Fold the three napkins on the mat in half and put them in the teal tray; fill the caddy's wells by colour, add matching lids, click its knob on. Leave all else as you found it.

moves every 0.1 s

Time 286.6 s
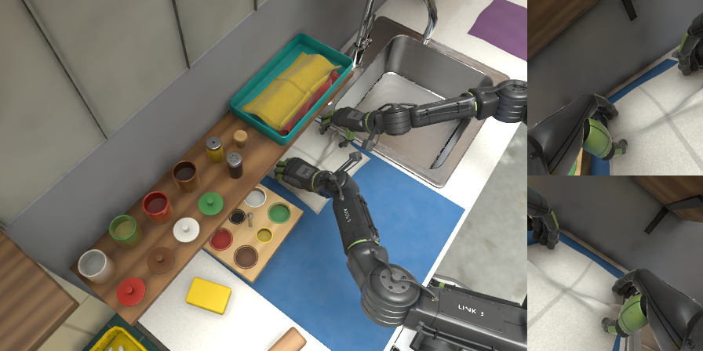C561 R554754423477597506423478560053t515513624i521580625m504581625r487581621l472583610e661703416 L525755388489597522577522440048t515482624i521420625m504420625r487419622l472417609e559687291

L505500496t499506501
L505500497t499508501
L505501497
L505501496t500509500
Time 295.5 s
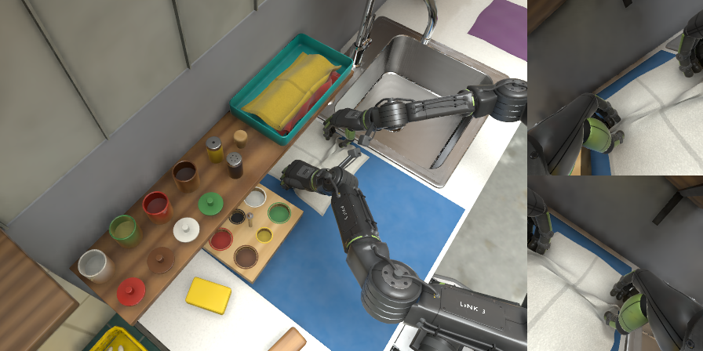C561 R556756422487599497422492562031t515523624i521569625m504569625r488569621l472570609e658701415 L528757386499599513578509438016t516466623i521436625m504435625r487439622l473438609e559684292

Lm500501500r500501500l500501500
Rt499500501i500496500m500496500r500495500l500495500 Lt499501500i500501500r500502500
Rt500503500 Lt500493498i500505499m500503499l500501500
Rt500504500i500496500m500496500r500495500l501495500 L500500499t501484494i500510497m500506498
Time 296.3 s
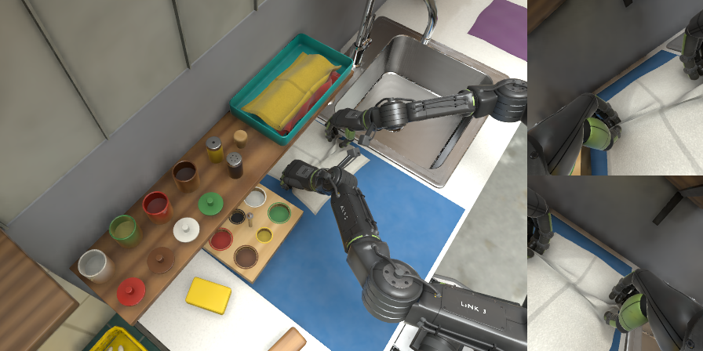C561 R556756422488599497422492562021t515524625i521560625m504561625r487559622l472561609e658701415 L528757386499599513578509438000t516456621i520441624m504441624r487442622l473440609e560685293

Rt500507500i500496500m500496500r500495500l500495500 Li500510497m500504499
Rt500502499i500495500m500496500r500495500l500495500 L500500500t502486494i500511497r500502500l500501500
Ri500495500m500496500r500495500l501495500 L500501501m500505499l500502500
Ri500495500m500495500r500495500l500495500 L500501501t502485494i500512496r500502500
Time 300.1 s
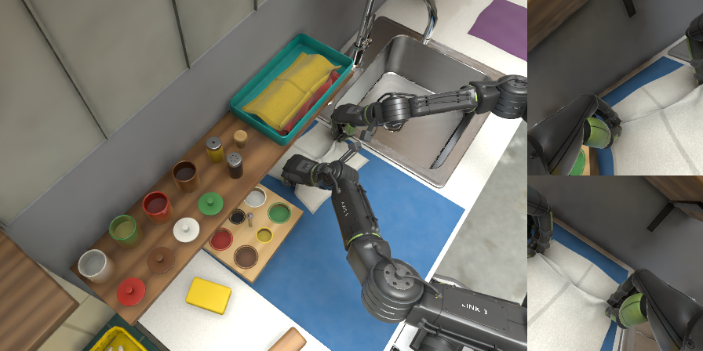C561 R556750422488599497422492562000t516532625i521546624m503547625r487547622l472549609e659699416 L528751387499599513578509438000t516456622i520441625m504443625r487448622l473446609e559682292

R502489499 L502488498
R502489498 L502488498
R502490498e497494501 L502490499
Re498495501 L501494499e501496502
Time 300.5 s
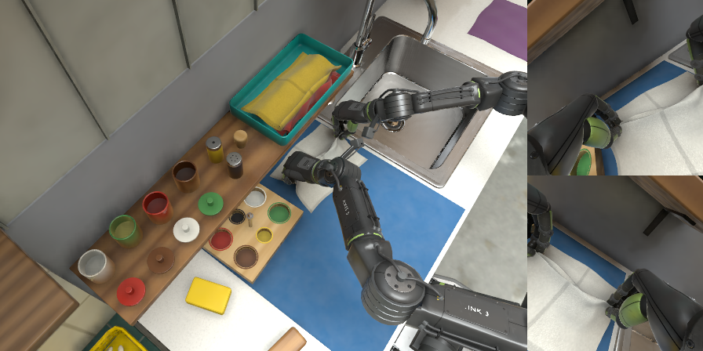C561 R557746422488599497422492562000t516532625i521546624m503547625r487547622l472549609e659697417 L528746386499599513578509438000t516456622i520441625m504443625r487448622l473446609e559679291

R501497499
hold
L502499499
hold
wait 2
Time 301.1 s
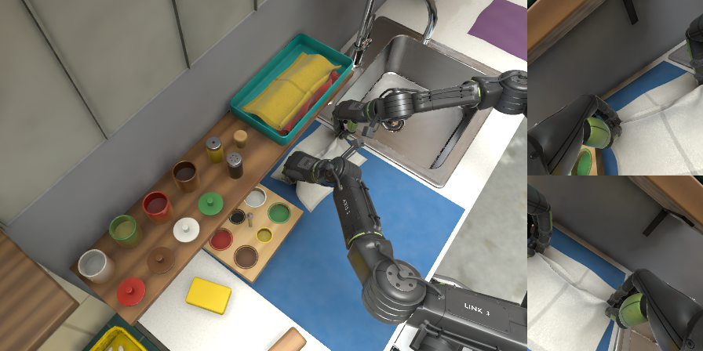C561 R557746422488599497422492562000t516532625i521546624m503547625r487547622l472549609e659696417 L528746386499599513578509438000t516456622i520441625m504443625r487448622l473446609e559678291

R502497499 L502496498
R503494498 L503494498
R504490497 L504490497
R505487496500500501500 L505487495
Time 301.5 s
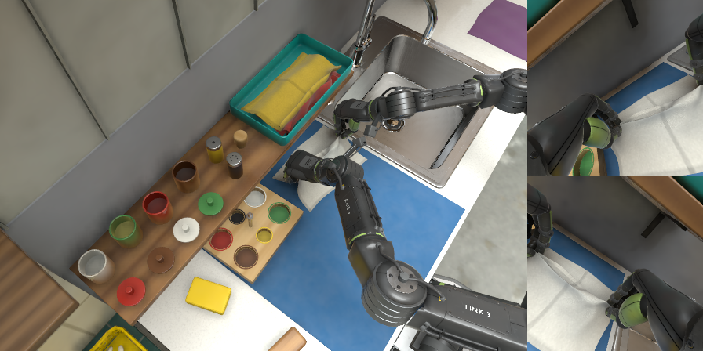C561 R557744421488599497422492562000t516532625i521546624m503547625r487547622l472549609e660696418 L529744386499599513578509438000t516456622i520441625m504443625r487448622l473446609e558677290

R506484496 L506484494501500501500
R506483495 L507483494
R506483494501500501500 L508483494
R506483495 L507483494
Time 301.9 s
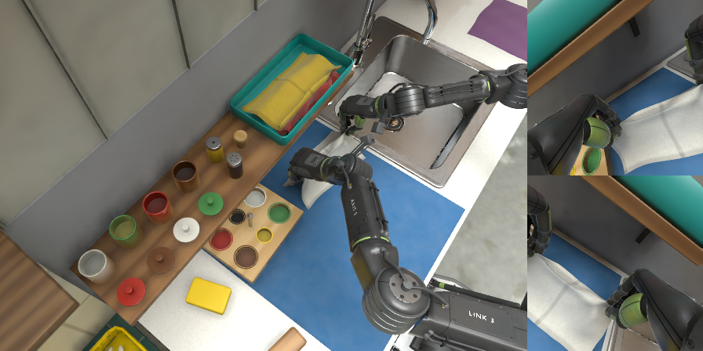C561 R560737419486599498422490562000t516532625i521546624m503547625r487547622l472549609e662693419 L531737384498599514578510438000t516456622i520441625m504443625r487448622l473446609e557673286

R506482496 L507483494500500501500
R507483495 L507483494501500501500e500488496
R507483494501500501500 L508482493e500487494
R507482494 L509482492e499492492
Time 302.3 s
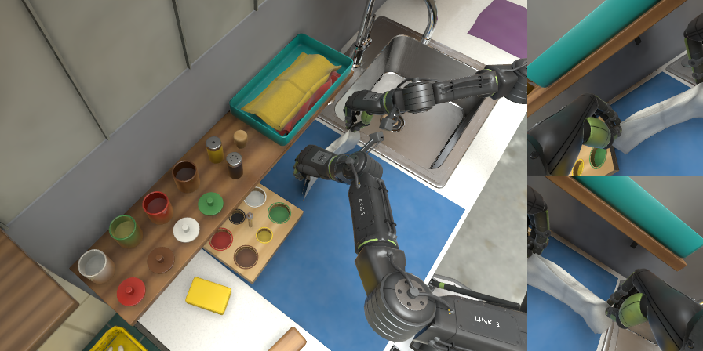C561 R562729417485599499422488562000t516532625i521546624m503547625r487547622l472549609e664691421 L534729381497599515578511439000t516456622i520441625m504443625r487448622l473446609e557668282

R507480494501500501500 L509481493501500501500e499494493
R507480494 L508480493e500492493
R506480495501500501500 L507480494501500501500e501490495
R505478496 L506479495501500502500
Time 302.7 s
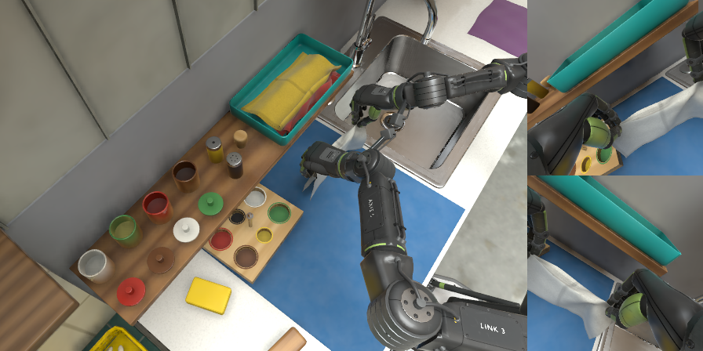C561 R564721415483599501422487561000t516532625i521546624m503547625r487547622l472549609e665687422 L537722379496599516578514439000t516456622i520441625m504443625r487448622l473446609e557664279

R505477496501500501500 L505477496
R504476497501500502500 L505476497501500501500
R504475497502500503500e500486501 L504475497502500502500
R504474497502500503500e500485501 L504473497502500503500
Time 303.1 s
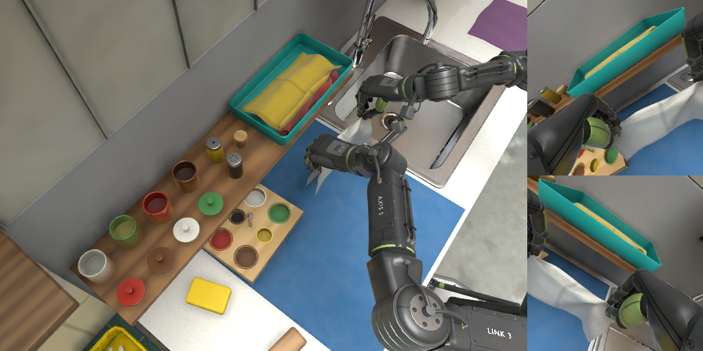C561 R566711414481598503423483561000t516532625i521546624m503547625r487547622l472549609e666682423 L539712378493598518578517439000t516456622i520441625m504443625r487448622l473446609e557660276

R503472496502500502500e500489500 L503473497502500503500
R503472497502500502500e498492499 L503473497502500503500
R502473498502500503500e498490499 L503473497502500503500
R502475498502500503500e501489500 L502474498502500503500
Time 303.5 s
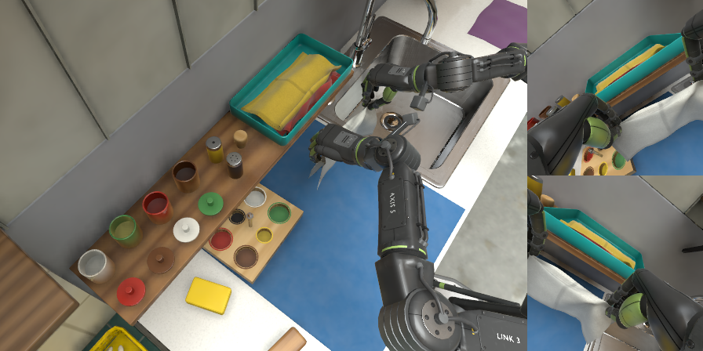C561 R566698413476597506424478561000t516532625i521546624m503547625r487547622l472549609e666677423 L539699376488597522577523440000t516456622i520441625m504443625r487448622l473446609e558655274

R501474499502500503500 L501474499502500503500
R501474499502500502500 L501475499502500502500
R500474499502499502500 L501473499502500502500
R500475500502499503500 L501474499502500502500e504489499
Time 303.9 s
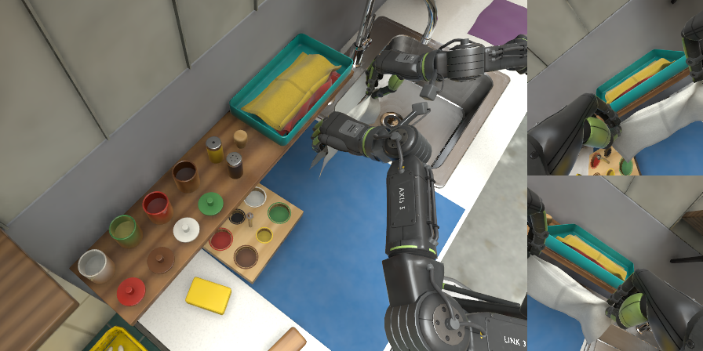C561 R566687413473596509424473559000t516532625i521546624m503547625r487547622l472549609e666672423 L539687377485596525576527441000t516456622i520441625m504443625r487448622l473446609e560651272

R499475502502500503500 L500475500502500503500e505488500
R499474503502500503500 L500475500502499503500
R498476502502499502500 L501476500502499502500
R498476502502499502500 L500476500502500502500
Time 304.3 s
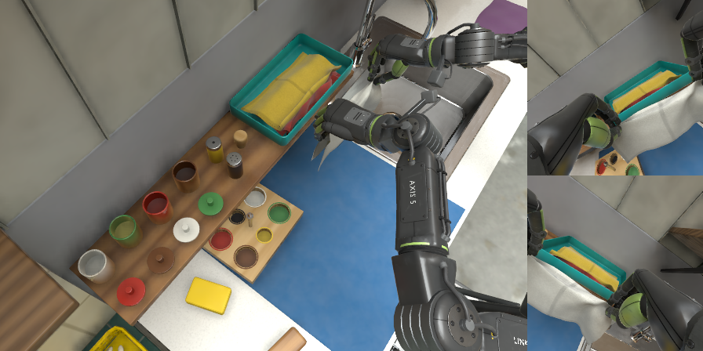C561 R565677415469594511425469558000t516532625i521546624m503547625r487547622l472549609e665668422 L539677377481594527575532442000t516456622i520441625m504443625r487448622l473446609e562647272

R498478502502500503500 L499478500502500503500
R497479502503500503500 L499479501502500503500
R497480502503500503500 L498479501502500503500
R496480503502500504500 L497480502503500503500
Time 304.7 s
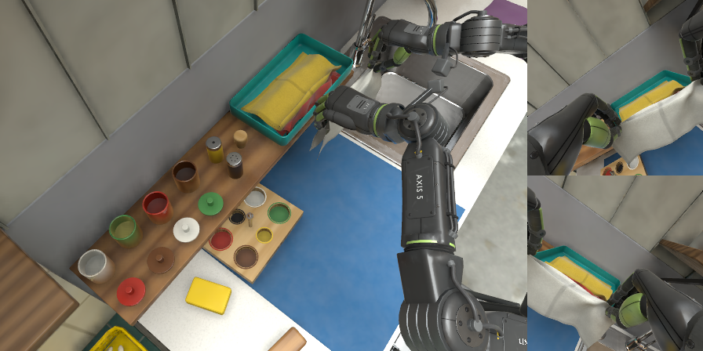C561 R563669416465593514426464557000t516532625i521546624m503547625r487547622l472549609e664664420 L537669378477593530574536443000t516456622i520441625m504443625r487448622l473446609e563644272

R495479505503500504500e496490496 L496480504503500504500
R494479505503500504500e497490496 L494480505503500504500
R493480505503500504500 L493480506503500504500
R493483506503500504500 L493481506503500504500
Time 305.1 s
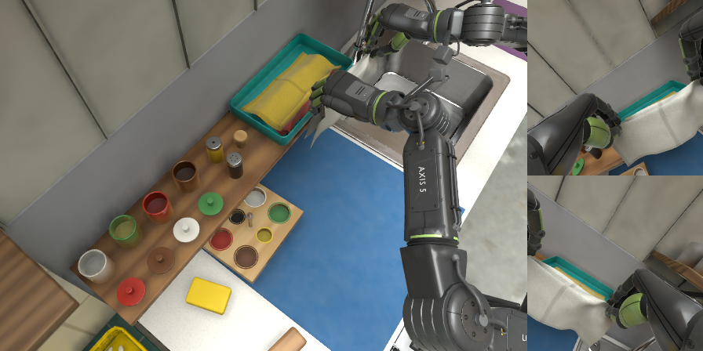C561 R559659419460590518428457555000t516532625i521546624m503547625r487547622l472549609e663660419 L534659381472590534571544445000t516455622i520441625m504443625r487448622l473446609e564642274

R493484505503500504500 L493483505503500503500e504495506
R494486504502500503500 L494486504503500503500
R496489503502500502500 L496490503502500503500
R499493502 L498494502
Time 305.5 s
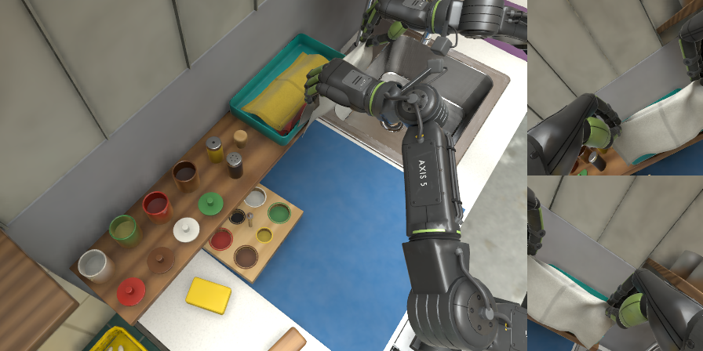C561 R556654421456588521430452553000t516532625i521546624m503547625r487547622l472549609e661659417 L530654383468587537569548446000t516455622i520441625m504443625r487448622l473446609e565641275

R500496500 L500496501
R501498500500500501500 L501498500
R501499499
hold
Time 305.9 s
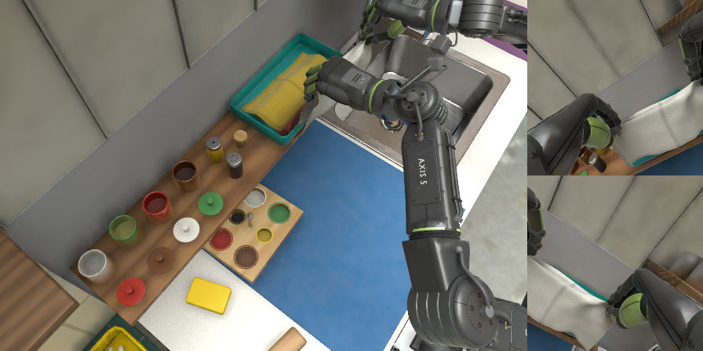C561 R556654421456587521430452553000t516532625i521546624m503547625r487547622l472549609e661659417 L530654383468587537569548446000t516455622i520441625m504443625r487448622l473446609e565640276

hold
hold
hold
hold
R500499501 L499499500
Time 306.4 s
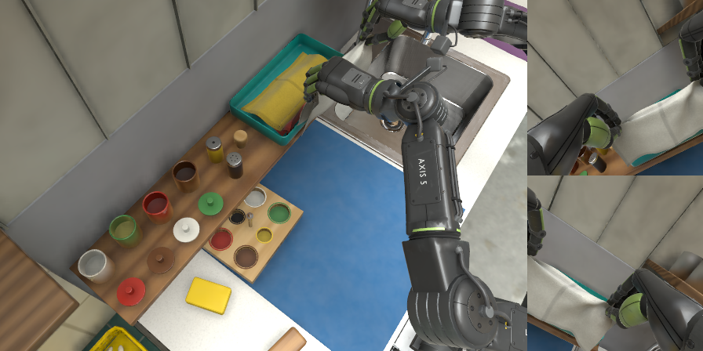C561 R556654421456587521430452553000t516532625i521546624m503547625r487547622l472549609e661659417 L530654383468587537569548446000t516455622i520441625m504443625r487448622l473446609e565640276

R497499503 L497499502501500501500
R493499506501500501500 L494499506
R490499508502500502500 L490499509502500502500
R487500511502500503500 L487499511502500503500
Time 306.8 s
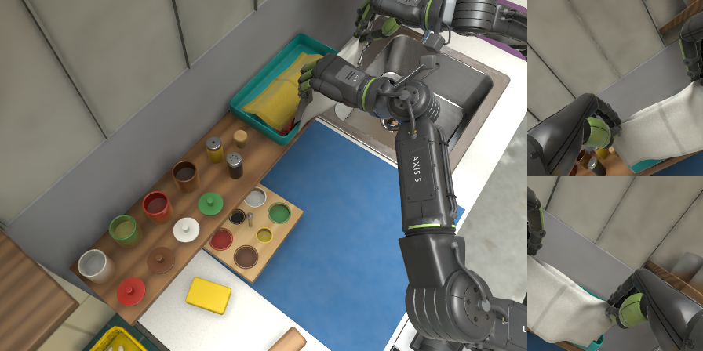C561 R553654424455586522431450553000t516532625i521546624m503547625r487547622l472549609e659659416 L527654386467586538569550447000t516455622i520441625m504443625r487448622l473446609e565642279

R485499513502500503500 L485499512502500503500
R484499514503500503500 L483499514503500503500
R483498514503500504500 L483498515503500504500
R482499514503500504500 L482499515503500504500e503505519
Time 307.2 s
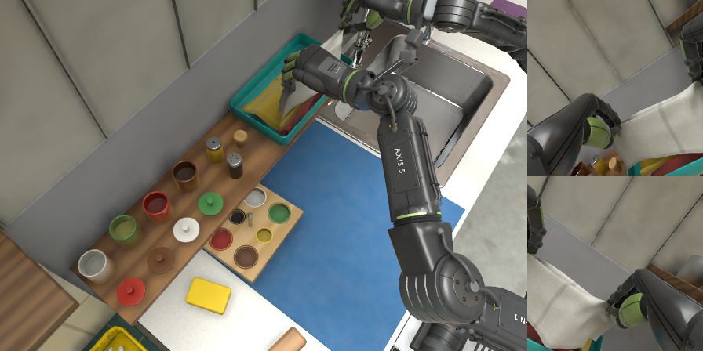C561 R545654431451583525433445551000t516532625i521546624m503547625r487547622l472549609e654660413 L519654393463583541566555449000t516455622i520441625m504443625r487448622l473446609e565645285

R482499515503501504500 L482499514503500504500
R483499514503501504500 L483499514503500504500
R484499512503500504500 L484499513503499504500
R487499511502500504500 L487498511503499503500
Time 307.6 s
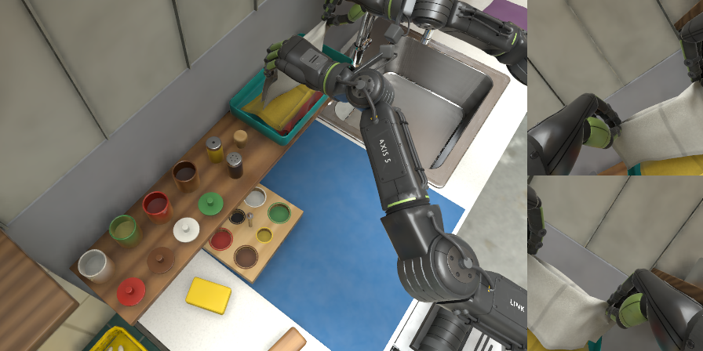C561 R536654437447580529436440549000t516532625i521546624m503547625r487547622l472549609e648661408 L510654399458579544563560451000t516455622i520441625m504443625r487448622l473446609e567647293

R489499509502500504500 L489499509503500503500
R491499507503500504500 L491499507503500504500
R493501506503500503500 L492501506502500503500
R493503506502500503500 L493502506502500503500
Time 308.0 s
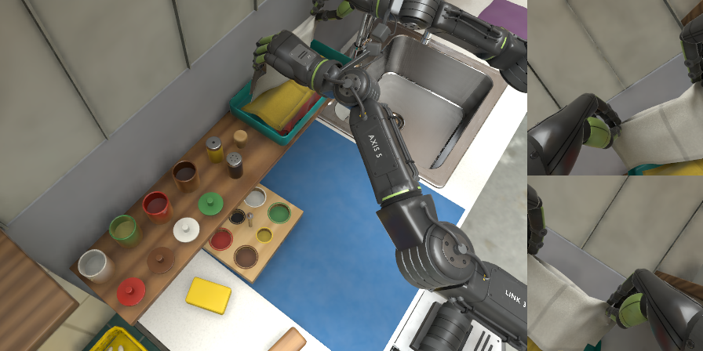C561 R531654441443576531439435546000t516532625i521546624m503547625r487547622l472549609e644662405 L505654403455576547561565453000t516455622i520441625m504443625r487448622l473446609e568650298

R493504506502500503500 L493504506503500503500
R493505505503500504500 L493506506503500504500
R493506505503500504500 L493506505503500504500
R494507505502500503500 L493506504503500503500
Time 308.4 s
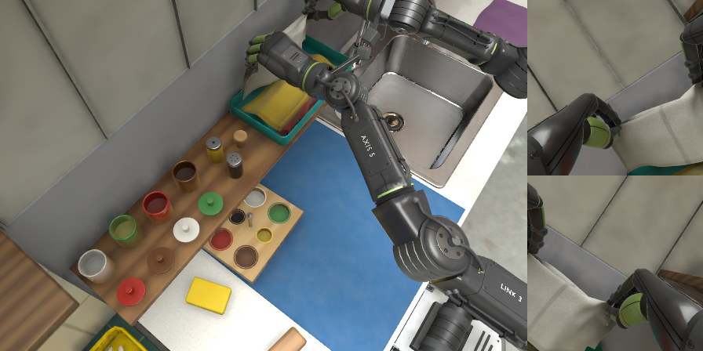C561 R527657445439572534443431544000t516532625i521546624m503547625r487547622l472549609e641664402 L501657407451572550557569456000t516455622i520441625m504443625r487448622l473446609e568654302

R495506504502500503500 L495506504502500503500
R496506503502500503500 L496506504502500503500
R497506502502500503500 L496507503502500503500
R499506503502501502500 L497506502502500502500
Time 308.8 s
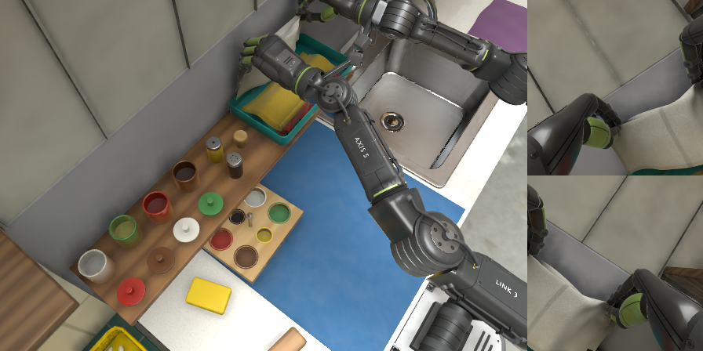C561 R524659447437569535445428542000t516532625i521546624m503547625r487547622l472549609e639665399 L498660409449569552555572458000t516455622i520441626m504443625r487448622l473446609e569657305

R499505501502501502500 L499504501502500502500
R500503500 L500503500
L500501499
R503499498
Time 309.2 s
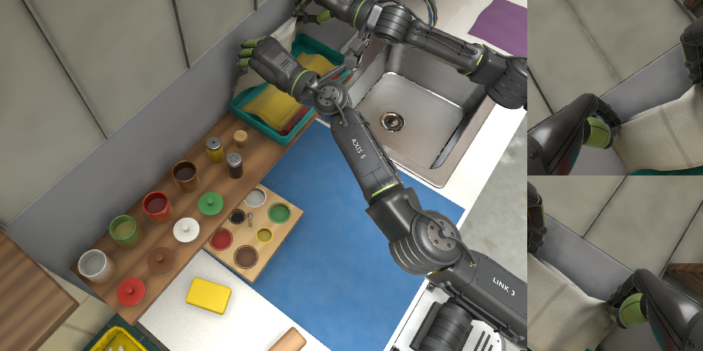C561 R522662448436567537447426541000t516532625i521546624m503547625r487547622l472549609e637666398 L496662410447566553553575459000t516455622i520441626m504443625r487448622l473446609e569659306

R503499498
hold
hold
hold
hold
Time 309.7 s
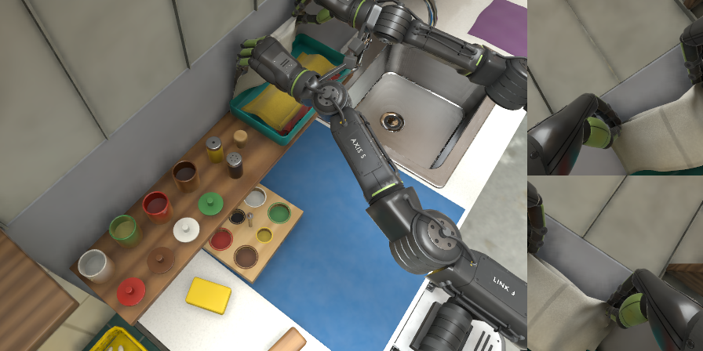C561 R522661448435567537447426541000t516532625i521546624m503547625r487547622l472549609e637666397 L496662410447566553553575459000t516455622i520441626m504443625r487448622l473446609e569659306

L503500498
L504500497
hold
hold
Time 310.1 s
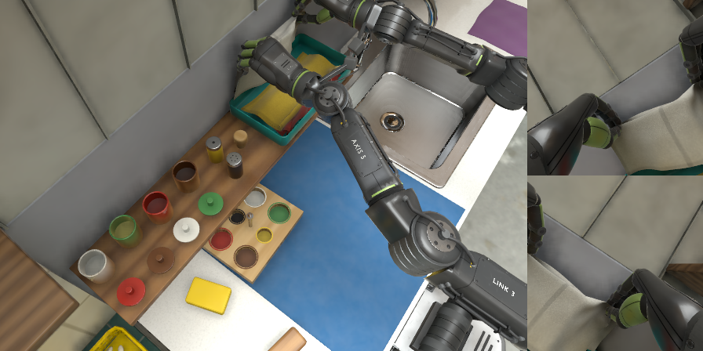C561 R522661448435567537447426541000t516532625i521546624m503547625r487547622l472549609e637666397 L497662410447566553553575459000t516455622i520441626m504443625r487448622l473446609e568659305

hold
hold
R505500497499500499500 L504500497499500499500
R507501495498500498500 L506501496498500498500
R507501495498500498500 L506501496498500497500
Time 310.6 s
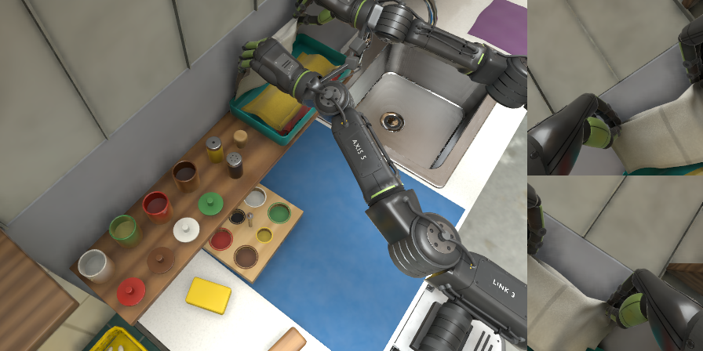C561 R523662448437569536446428542000t516532625i521546624m503547625r487547622l472549609e638666398 L498662409449568552554573458000t516455622i520441625m504443625r487448622l473446609e568658304

R507502496498500497500 L506502496498500497500
R506503497498499497500 L504503496498500498500
R504503497 L502503497499500498500
R503504498499500499500 L502503498499500499500
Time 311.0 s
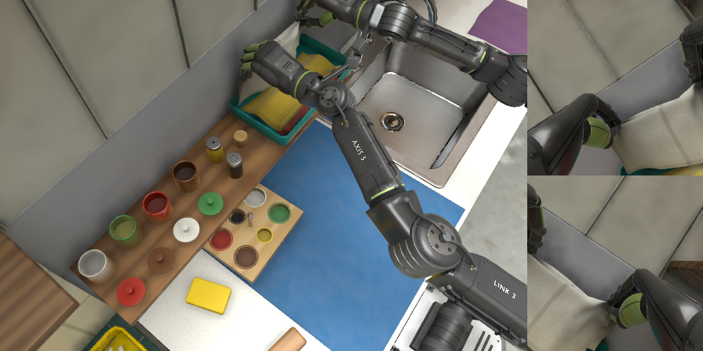C561 R524664447439571534443430543000t516532625i521546624m503547625r487547622l472549609e639666399 L498664409451571550557570456000t516455622i520441625m504443625r487448622l473446609e568658304

R503504498 L503504499499500499500e503500505
R503504498499500499500 L502504499
R503504498 L502503498500500499500
R503504498499500499500 L503505498499500499500
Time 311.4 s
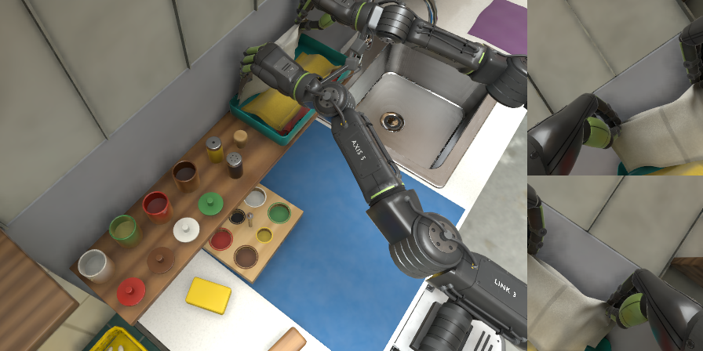C561 R524665447440573533442432544000t516532625i521546624m503547625r487547622l472549609e638667399 L498666409452572550558569456000t516455622i520441625m504443625r487448622l473446609e568658304

R504505498 L503505498499500499500
R504504497499500499500 L503505498499500499500
R504504498 L503504497499500499500
R504504497499500498500 L504504497499500499500
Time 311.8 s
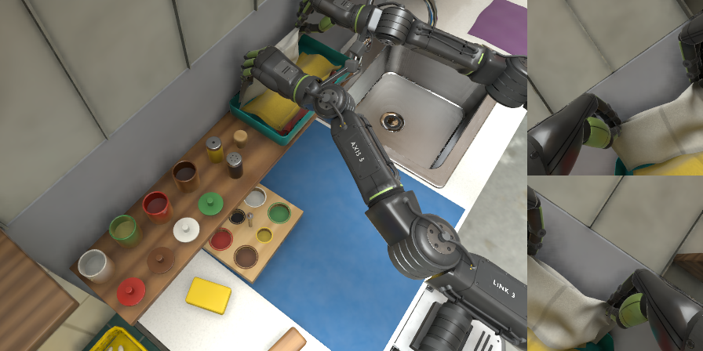C561 R524668447441574532441433545000t516532625i521546624m503547625r487547622l472549609e639668400 L499668408453574548559567454000t516455622i520441625m504443625r487448622l473446609e568658304

R505504497 L504504497499500498500
R505503496499500498500e501498500 L504504496499500498500
R506505496498500498500 L505504496498500498500
R507504496498500498500 L506505496498500497500
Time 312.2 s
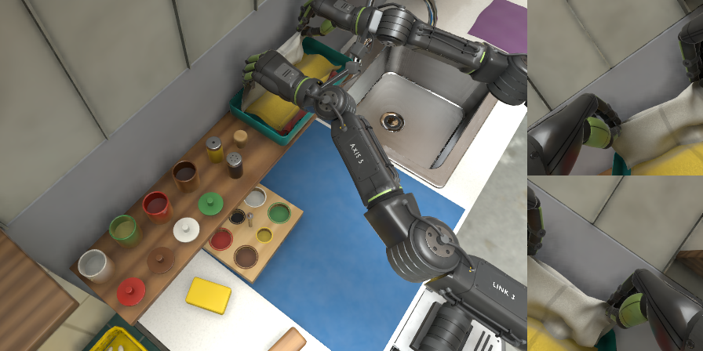C561 R525670446444577530439436547000t516532625i521546624m503547625r487547622l472549609e640668401 L500671407456577547561564453000t516455622i520441625m504443625r487448622l473446609e567658303

R507506496498500497500 L506505496497500497500
R507505495497500496500 L506505495497500497500
R508505494496500495500 L508504495497500496500
R508505493496500495500 L508505494496500495500
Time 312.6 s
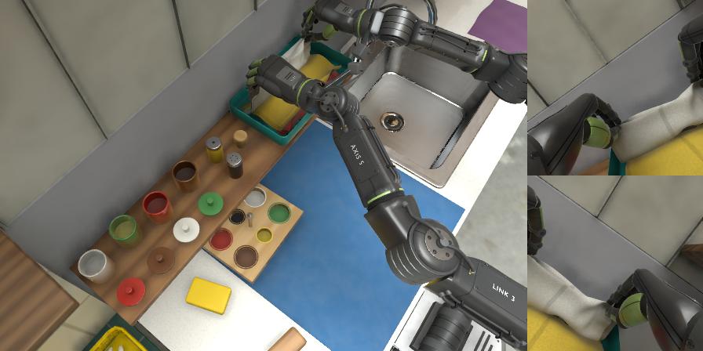C561 R527673444448581527435442550000t516532625i521546624m503547625r487547622l472549609e641668403 L502673406460581544564559451000t516455622i520441625m504443625r487448622l473446609e566658301

R509505493497500496500 L508506493496500495500
R509506493497500496500 L509507493496500495500
R510507494496500495500 L509507493496500495500
R510508494496500494500 L509508493496500495500
